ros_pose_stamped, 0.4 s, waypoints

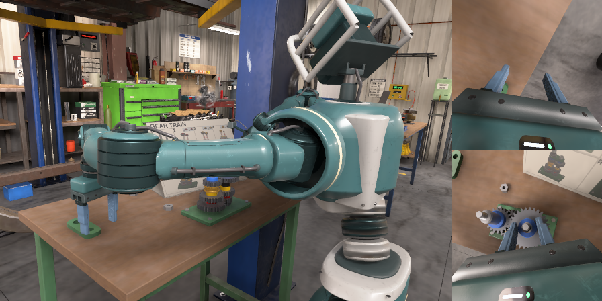R 425 -47 1000, 53 25 -81, 43 -90 1, 38. L 447 412 956, 1 0 -100, -18 98 0, 70. Base. Camera -213 778 1305, 60 -77 -22, -78 -62 4
right_pose: {position: {x: 0.4253, y: -0.0471, z: 1.0000}, orientation: {x: -0.927, y: -0.213, z: -0.300, w: 0.065}}
right_gripper: {position: 0.0377}
left_pose: {position: {x: 0.4468, y: 0.4121, z: 0.9560}, orientation: {x: -0.089, y: 0.996, z: -0.001, w: 0.003}}
left_gripper: {position: 0.0705}
base: {forward: 0.0000, left: 0.0000, turn_left: 0.000}

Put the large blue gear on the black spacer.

right_pose: {position: {x: 0.4252, y: -0.0469, z: 0.9967}, orientation: {x: -0.928, y: -0.210, z: -0.301, w: 0.064}}
right_gripper: {position: 0.0527}
left_pose: {position: {x: 0.4464, y: 0.4122, z: 0.9562}, orientation: {x: -0.089, y: 0.996, z: -0.001, w: 0.004}}
base: {forward: 0.0000, left: 0.0001, turn_left: 0.000}
